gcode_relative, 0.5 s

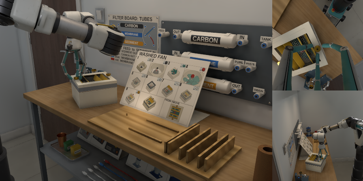R 474 -121 142, 0 0 -100, 10 99 0, 38, tips 0 -26 199, 22 13 200, -22 12 199. Base. Camera -600 -951 513, 86 39 -32, 41 -91 -1

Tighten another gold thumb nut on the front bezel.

G91 G1 X-0.5 Y0.2 Z-1.2 A0.1 B0.1 C26.0 S38.9
M100 (middle) -0.9 0.9 0.1
